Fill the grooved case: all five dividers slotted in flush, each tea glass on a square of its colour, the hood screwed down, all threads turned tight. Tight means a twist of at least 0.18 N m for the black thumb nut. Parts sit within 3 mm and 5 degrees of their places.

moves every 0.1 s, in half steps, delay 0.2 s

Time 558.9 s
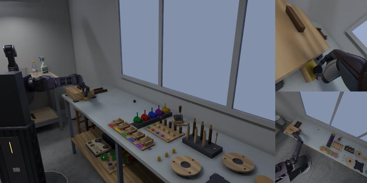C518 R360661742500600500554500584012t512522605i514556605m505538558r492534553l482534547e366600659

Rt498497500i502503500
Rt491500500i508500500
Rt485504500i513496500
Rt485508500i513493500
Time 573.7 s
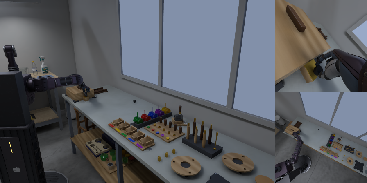C518 R360661742500600500554500584003t501528604i524550605m505538558r492534553l482534547e365601659

Rt513512496i493488494
Rt513513495
Ri495486494
Rt510516494
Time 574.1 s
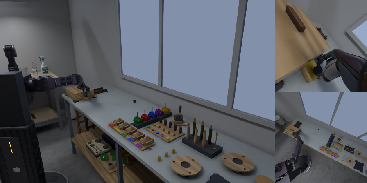C518 R360661742500600500554500584009t506524604i519554605m505538558r492534553l482534547e365601659

Rt505500500i496501500
Rt503498500i497503500
Rt503496500i498505500
Rt500497500i501503500
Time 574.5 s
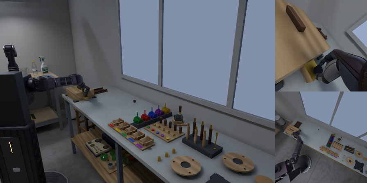C518 R360661742500600500554500584013t510521604i513556605m505538558r492534553l482534547e365601659

Rt493499500i507501500
Rt487503500i513497500
Rt485507500i514493500
Rt491509499i509492499
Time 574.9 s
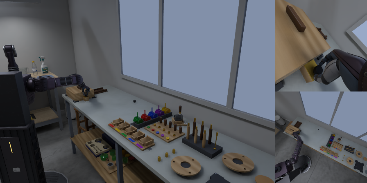C518 R360661742500600499554500584018t508518604i517560605m505538558r492534553l482534547e365601659

Rt500511499i500490498
Rt509514498i493486496
Rt512514498i491485495
Rt514509500i494489497
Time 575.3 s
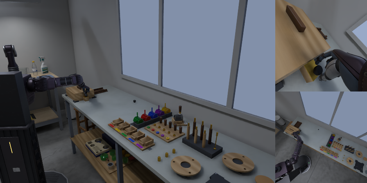C518 R360661742500600499554500584005t497527604i527551605m505538558r492534553l482534547e365601659

Rt514509499i494490496
Rt514510498
Rt514511497i493489495
Rt514512496i493488494
